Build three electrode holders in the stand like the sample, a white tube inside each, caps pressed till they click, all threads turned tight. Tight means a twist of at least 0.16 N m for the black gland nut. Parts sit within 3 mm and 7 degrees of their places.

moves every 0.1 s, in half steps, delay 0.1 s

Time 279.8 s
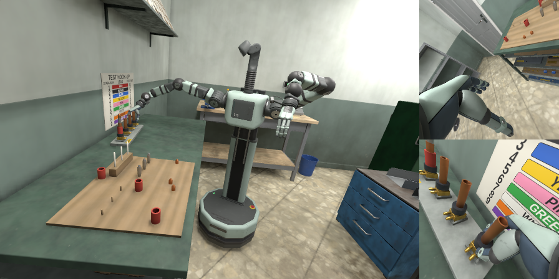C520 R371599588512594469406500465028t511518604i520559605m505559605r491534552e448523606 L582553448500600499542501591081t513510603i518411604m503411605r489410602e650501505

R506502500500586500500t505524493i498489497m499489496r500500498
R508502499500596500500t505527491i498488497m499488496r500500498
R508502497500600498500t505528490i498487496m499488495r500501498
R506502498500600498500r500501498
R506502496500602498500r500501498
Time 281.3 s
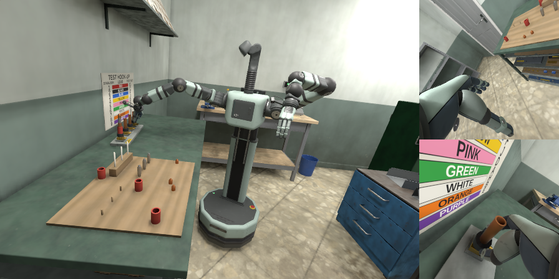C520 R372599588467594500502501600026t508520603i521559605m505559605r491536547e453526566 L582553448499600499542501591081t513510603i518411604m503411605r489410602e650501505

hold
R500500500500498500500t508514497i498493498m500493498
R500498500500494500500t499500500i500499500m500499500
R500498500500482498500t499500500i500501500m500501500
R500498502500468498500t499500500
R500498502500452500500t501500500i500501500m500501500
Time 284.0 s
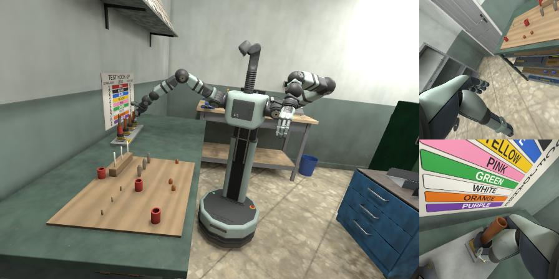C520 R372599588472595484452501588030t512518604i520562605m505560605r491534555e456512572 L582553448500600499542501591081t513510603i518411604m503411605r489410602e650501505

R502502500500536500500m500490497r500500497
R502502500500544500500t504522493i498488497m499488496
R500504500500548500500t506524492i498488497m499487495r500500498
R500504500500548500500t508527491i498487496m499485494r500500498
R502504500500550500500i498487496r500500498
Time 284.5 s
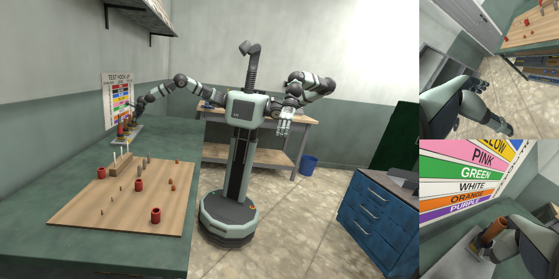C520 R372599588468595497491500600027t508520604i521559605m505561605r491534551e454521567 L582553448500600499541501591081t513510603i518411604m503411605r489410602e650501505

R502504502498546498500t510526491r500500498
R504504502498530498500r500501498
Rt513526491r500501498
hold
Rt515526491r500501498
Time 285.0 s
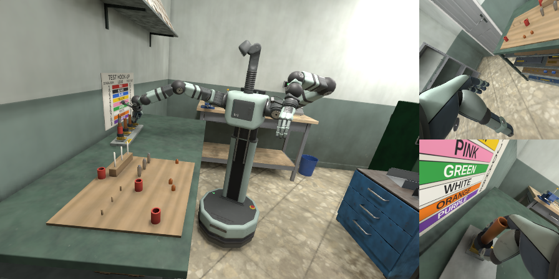C520 R372599588468595502508501600026t506521603i521559605m505560605r491535548e453529566 L582553448499600499542501591081t513510603i518411604m503411605r489410602e650501505

R502504504500500500500t511520494i498491498m499488496r500501499
R500502504500492500500t504507499i499497499m500496499r500500501
R500502504500484500500t499500500i500501500m500501500r500499501
R500502504500482500500t500499500
R500500504500482500500i500501500m500501500
R502498504500486500500t500500499m500501500
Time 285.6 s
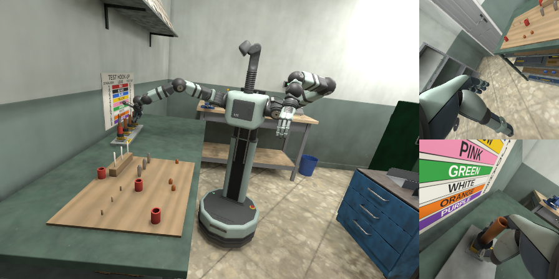C520 R372599588468595498495501600031t506518604i522561605m505562605r491535548e454524567 L582553448500600499541501591081t513510603i518411604m503411605r489410602e650501505

R502494502500492500500t500498500i500503500m500503500
R504486502t502493500i499507500m500506500r500500502
R506476502t505491501i499507501r500499504
R506452503t505495501r500499505
R504428504t504499501i499501500r500499504
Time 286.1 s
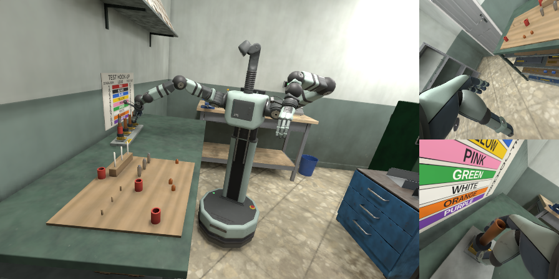C520 R372596588468595497492501600044t509511604i521568605m505567605r491534551e455519567 L582553448500600499542501591081t513510603i518411604m503411605r489410602e650501505

R506406501r500500503
R512394503
R524390502t501500500
R537398505r500500501
R537416505
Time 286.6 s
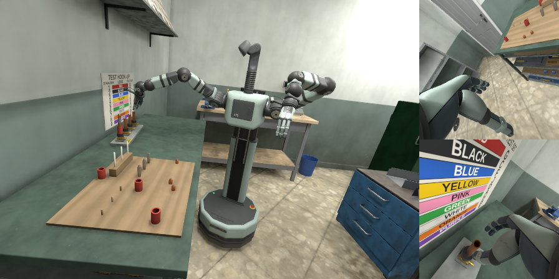C520 R376568589468595497492501600044t512511605i520568605m505568605r491534555e463503568 L582553448500600499541501591081t513510603i518411604m503411605r489410602e650501505

R528438504
R516468503
hold
hold
hold
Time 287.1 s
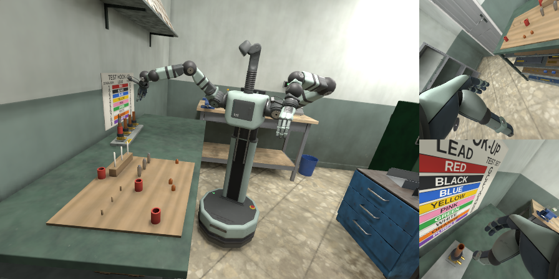C520 R380560589468595497492500600045t512511605i520568605m505568605r491534556e468498569 L582553448500600499542501591081t513510603i518411604m503411605r489410602e650501505

R502498502
hold
hold
R502498500
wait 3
B502501500
B508504500
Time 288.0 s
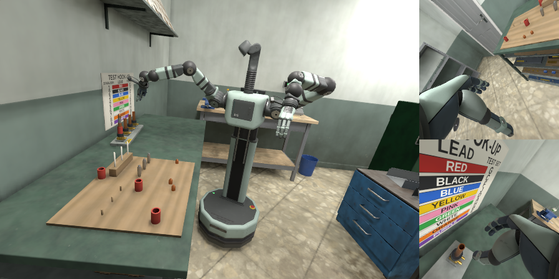C520 R380560589468595497492501600045t512511605i520568605m505568605r491534556e468498568 L582553448500600499541501591081t513510603i518411604m503411605r489410602e650501505

B517508500
B527512500
R503498490 B535516500
B542519500
B547521500
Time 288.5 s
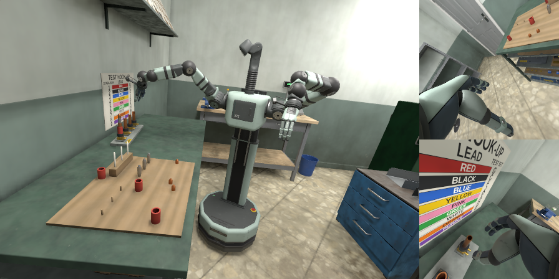C520 R380560575468595497492501600045t512511605i520568605m505568605r491534556e468499552 L582553434500600499542501591081t513510603i518411604m503411605r489410602e650501488

B552524501
B555525501
B556526500
B554525500
B553524500
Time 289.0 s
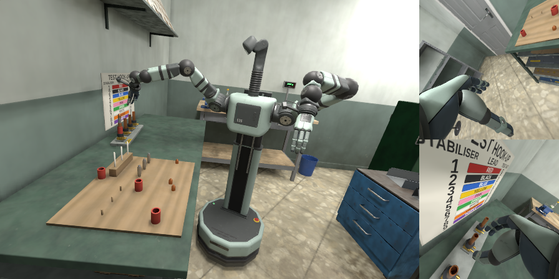C520 R380560544468595497492500600045t512511605i520568605m505568605r491534556e468499520 L582553403500600499541501591081t513510603i518411604m503411605r489410602e650501457

B549522501
B545521500
B538517500
B530513500
B522510500
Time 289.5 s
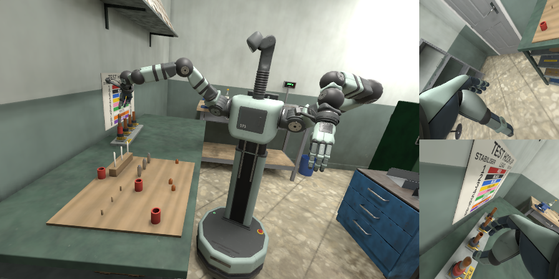C520 R380560517468595497492500600045t512511605i520568605m505568605r491534556e468498496 L583554377499600500541501591081t513510603i518411604m503411605r489410602e651501433

B512506500
hold
hold
hold
hold
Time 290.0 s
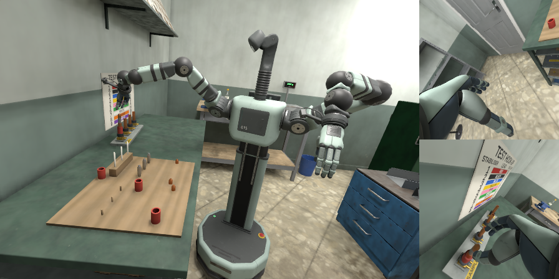C520 R381560513468595497492501600045t512511605i520568605m505568605r491534556e468498493 L583553373499600499541501591081t513510603i518411604m503411605r489410602e651501430

hold
hold
hold
hold
hold
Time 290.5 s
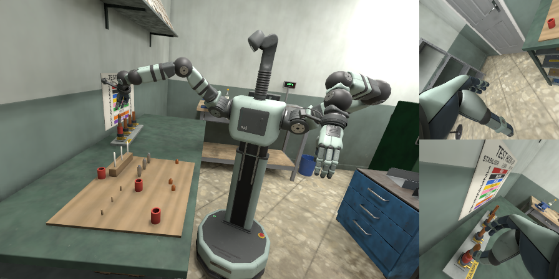C520 R380560513468595497492500600045t512511605i520568605m505568605r491534556e468498493 L583553373500600499541501591081t513510603i518411604m503411605r489410602e651501430

hold
R515492481500492498500t500501500i500499500m500499500
R529488458500482498500t500504500i500498500m500498500
R545496434500470498500t501508499i500496500m500496499r500500498
R556510419502464496500t500501500i500499500m500499500r501500500
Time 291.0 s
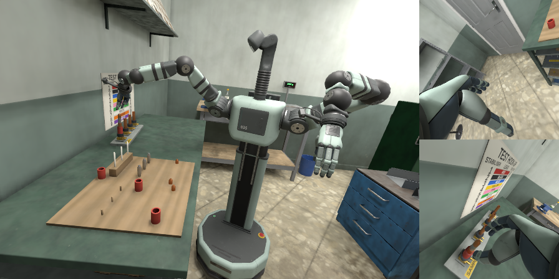C520 R385559504470595493479501598039t513514604i520566605m505566605r491534555e474493491 L582553373500600499541501591081t513510603i518411604m503411605r489410602e651501430

R559520415502462494500t500498500i500501500r500500501
R557522411502460494500r500500501
R557524409502460494500
R555522411502460496500
R557522411504460496500
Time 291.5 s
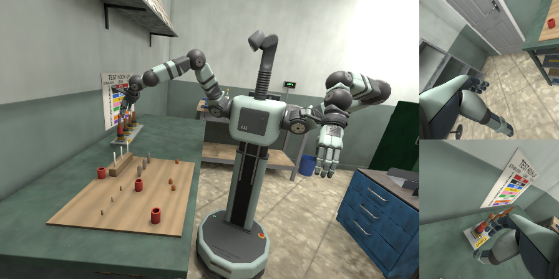C520 R400565480479597486446500584041t512513604i520567605m505566605r492534556e486488487 L583553373500600499541501591081t513510603i518411604m503411605r489410602e651501430

R559522411504460496500
R557522411504460496500
R557522411504460496500
R557522409504460496500
R557522407504460496500
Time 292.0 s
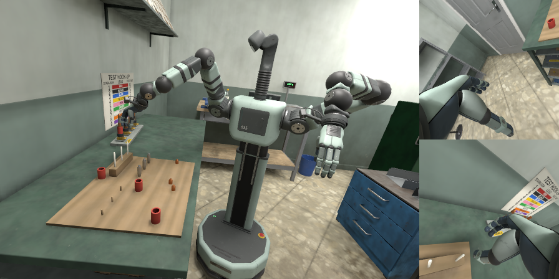C520 R416571456488598484419500559041t512512604i520567605m505566605r492534556e495487481 L583553373500600499541501591081t513510603i518411604m503411605r489410602e651501430

R557522411506460496500
R557522409506460498500
R555522411504460498500
R555522411504460498500
R557522409504460498500e527524464
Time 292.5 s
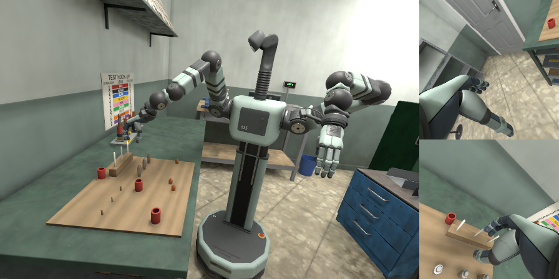C520 R431578432497599486403500526041t512512604i520567605m505566605r492534556e502491474 L583553373499600499541501591081t513510603i518411604m503411605r489410602e651501430

R557522411506462498500
R557522411506460500500
R557522409506460500500
R555522411504460500500
R557522409504460502500
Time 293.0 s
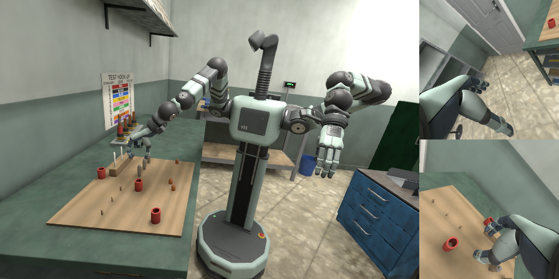C520 R445583410501600491400501494041t512512604i520567605m505566605r492534556e508498465 L583553373499600499541501591081t513510603i518411604m503411605r489410602e651501430

R557522411504460502500
R557522411506460502500e499546468
R555522411504460502500
R555522411504462502500
R557524411504460504500
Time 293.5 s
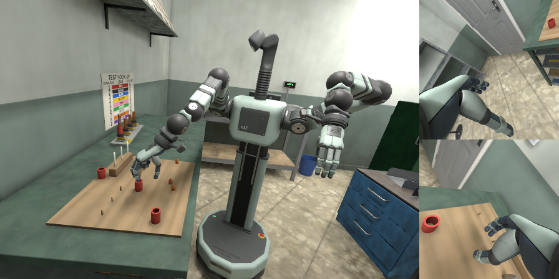C520 R460590385502600497409501458041t512512604i520567605m505566605r492534556e510510456 L583553373499600499541501591081t513510603i518411604m503411605r489410602e651501430

R554524417504462504500
R541528439502472502500
R523532464500482502500
R511522485
hold
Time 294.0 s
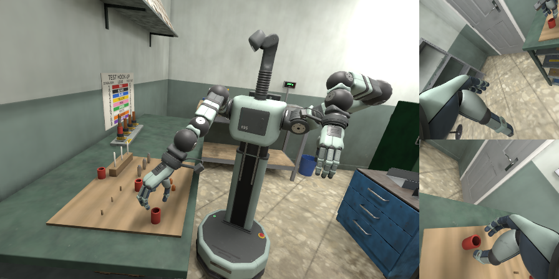C520 R471598368500600501423501436041t512512604i520567605m505566605r492534556e511524451 L583553372499600499541501591081t513510603i518411604m503411605r489410602e651500430

hold
hold
hold
hold
R496498504
R494500504
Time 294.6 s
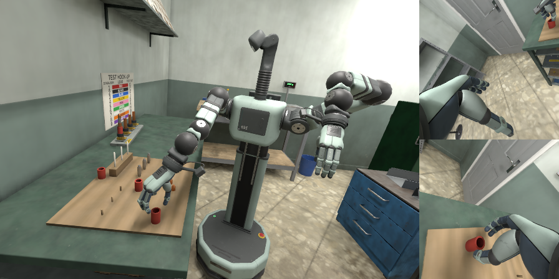C520 R471598368500600500423500436041t512512604i520567605m505566605r492534556e511524451 L583553372499600499541501591081t513510603i518411604m503411605r489410602e651500430

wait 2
R498498504
hold
R498500504t500503500i500498500m500498500
R500506504t500505500i500495500m500495500
R500516504502498500500t500505500
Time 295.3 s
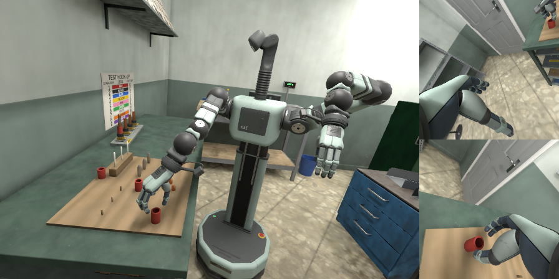C520 R470598368500600500423500436037t513515604i520565605m505564605r492534556e510525451 L583553373499600499541501591081t513510603i518411604m503411605r489410602e651500430

R500524504t500505500i500496500m500495500
R498526504t500504500i500496500m500495500
R498520504t500504500i500496500m500495500
R498512504t500504500i500496500m500495500
R500504504t500504500i500496500m500495500
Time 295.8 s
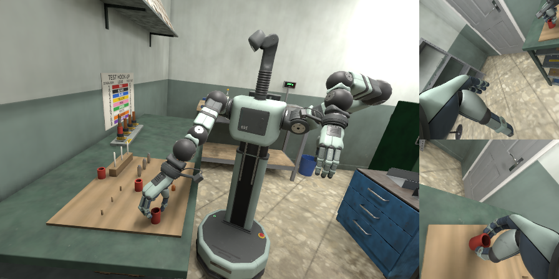C520 R470604368500600501423501436025t513520605i520559605m505557605r492534556e510528450 L583553372499600499541501591081t513510603i518411604m503411605r489410602e651500430

Rt500499500i500496500m501500500
Rt500501500i500501500m500499500
Rt500506499i500499500m500497499r500500499
Rt501510497i499498499m500495498r500500497
Rt501510498i499497499
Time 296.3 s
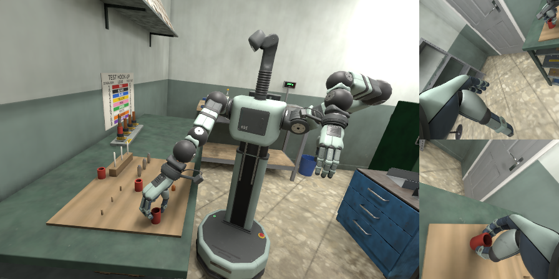C520 R470604368500600501423501436022t513522604i520557605m505555605r492534554e510529450 L583553373499600499541501591081t513510603i518411604m503411605r489410602e651500430

Ri499496499
Rm500495498r500500498
Rt500509498r500500498
Rr500500498
Rt500510498i500496499r500500498
Rr500500498
Rr500500498
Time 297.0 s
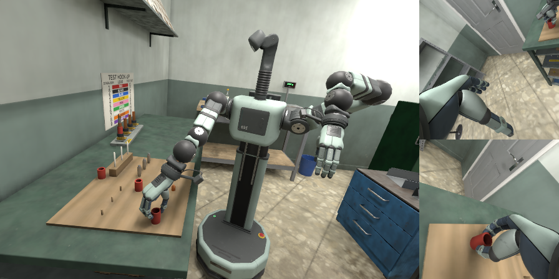C520 R470604368500600501423501436021t513522604i520556605m506555605r492534550e510529450 L583553373499600499541501591081t513510603i518411604m503411605r489410602e651500430

Rr500501498
hold
R498496504r500501499
R498490504r500501499
R497482508
R490470523
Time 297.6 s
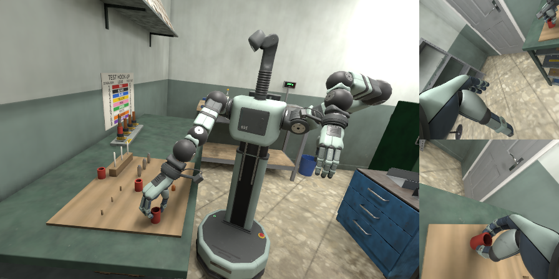C520 R470602369500600501423501436021t513522605i520556605m506555605r492535547e510527450 L583553372499600499541501591081t513510603i518411604m503411605r489410602e651500430

R477462544500502500500
R462460571
R451466590500504498500e475420540
R446466597
R446468599
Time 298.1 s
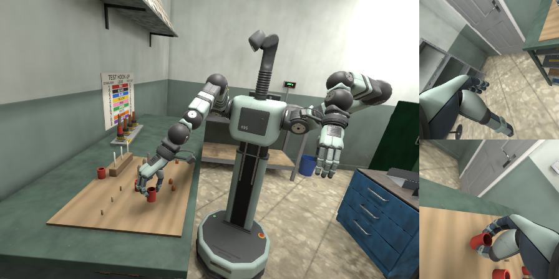C520 R459593389501600501422501437021t513522605i520556605m506555605r492536547e506508459 L583553373499600499541501591081t513510603i518411604m503411605r489410602e651501430

R448468598500502500500t501511497i499495499m499494498r500501500
R448470598500504500500
R446472599500504500500
R446476599500504500500
R446478601
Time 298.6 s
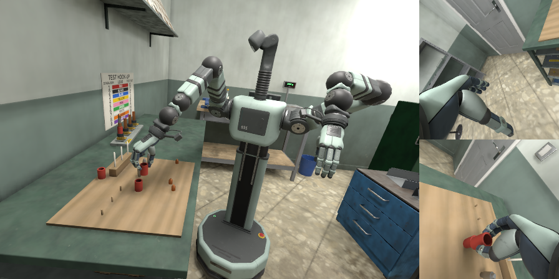C520 R445586414501600500420501440021t513522604i520557605m505555605r492536547e500493472 L583553373499600499541501591081t513510603i518411604m503411605r489410602e651501430

R446478599500502500500t501508498i500496499m500495499e479470544
R446478599500504500500
R448478598
R448478600502504500500
R446476601
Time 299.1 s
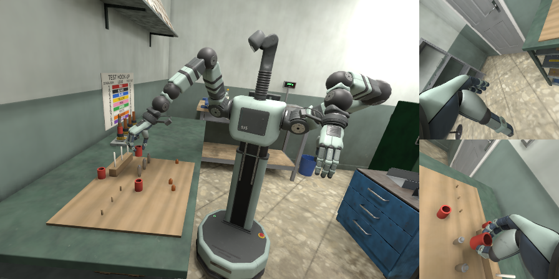C520 R432581437500600500419500442021t513522604i521556605m505555606r492536547e494485486 L583553373499600499541501591081t513510603i518411604m503411605r489410602e651501430

R448478598500504500500
R446478599
R446478599500502500500
R448478598500502500500
R450478598500504500500e483496537
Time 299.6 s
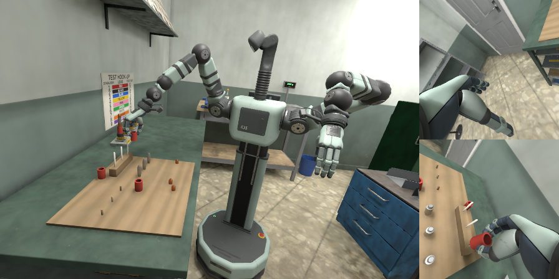C520 R418575463500600500417500444021t513522604i521556605m505555606r492536547e486481503 L583553373499600499541501591081t513510603i518411604m503411605r489410602e651501430

R450478598e489502511
R450476596502504500500e486508497
R450476596e478512504
R448476596500502500500e469516511
R448478598498504500500e463520511
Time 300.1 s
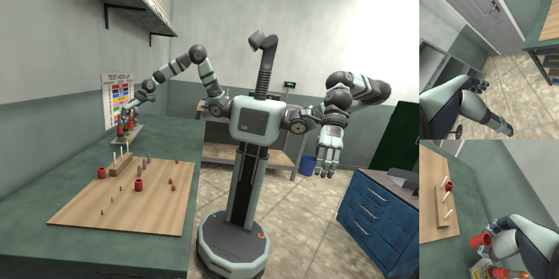C520 R404569488501600500416501446021t513522604i521556605m505555606r492536547e481483506 L583554373500600499541501591081t513510603i518411604m503411605r489410602e651501430

R450478598e460520523
R450478598500502500500e456524532
R450478596500502500500e455524544
R450484598500504500500e454530546
R450496598e450538554
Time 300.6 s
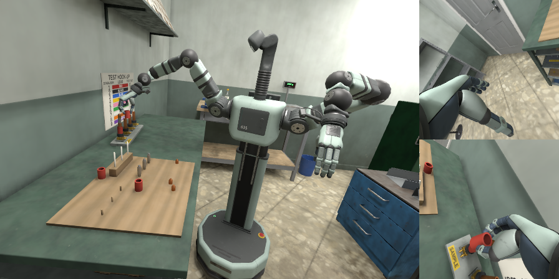C520 R389564517501600500414501449021t513522604i521556605m505555606r492536547e470489515 L582553373499600499541501591081t513510603i518411604m503411605r489410602e651501430

R450510596500504502500e448548558
R448520596e447560562
R455528588500502500500e450566558
R469536565500502500500
R483532535
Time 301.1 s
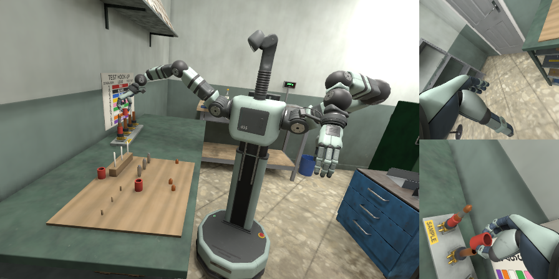C520 R378570537501600500413501450021t513522604i521556605m505555606r492536547e457503531 L582553373500600499541501591081t513510603i518411604m503411605r489410602e650500430

R493516515
R500502504
hold
hold
hold
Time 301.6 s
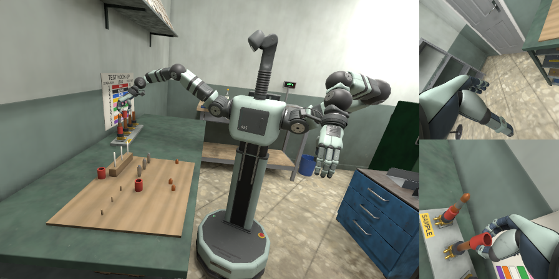C520 R376573539501600500413500451021t513522604i521556605m505555606r492536547e456505533 L582553373500600499541501591081t513510603i518411604m503411605r489410602e651501430

hold
R506496500
hold
hold
hold
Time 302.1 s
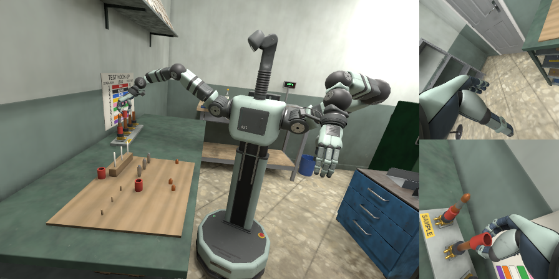C520 R377572538500600500413500451021t513522604i521556605m505555606r492536547e456505532 L582553373500600499541501591081t513510603i518411604m503411605r489410602e650501430

hold
R504502502504500504500
R504506500507500507500
R504508500
R502508500
R502510502
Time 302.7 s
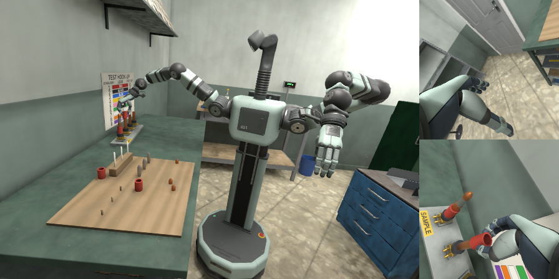C520 R377574538497600503413499451021t513522604i521556605m505555606r492536547e456504529 L582553373500600499541501591081t513510603i518411604m503411605r489410602e650501430

R502512502
R502514502
R502512500
R504508500
hold
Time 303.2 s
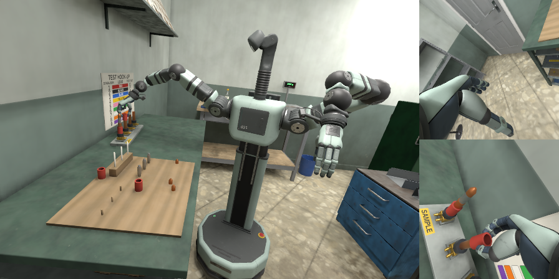C520 R377578538497600503413499450021t513522604i521556605m505555606r492536547e455506529 L582553373500600499541501591081t513510603i518411604m503411605r489410602e650501430

hold
hold
R502510502
R502522500500500502500t500508498i499496499
R502532500
R502534502
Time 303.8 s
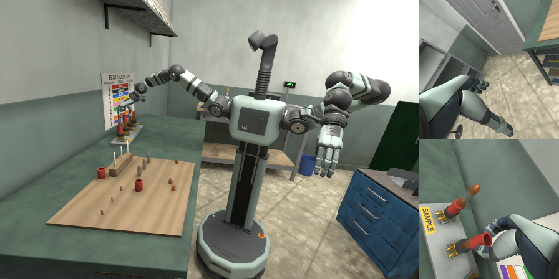C520 R377582538497600503413499451021t513522604i520556605m505555606r492536547e454508528 L582553373500600499541501591081t513510603i518411604m503411605r489410602e651501430

R504530502
R504526502
R502520500
R502514502
R504506502
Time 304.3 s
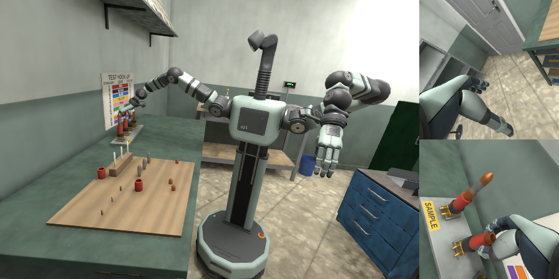C520 R377589538497600503413499451022t513522604i520556605m505555606r492536547e453511529 L582553373500600499541501591081t513510603i518411604m503411605r489410602e651501430

hold
hold
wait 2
R502500500t500506499i499497500m501496499
R502504500t500502500i500499500m500499500
Rt500499500i500501500m499500500
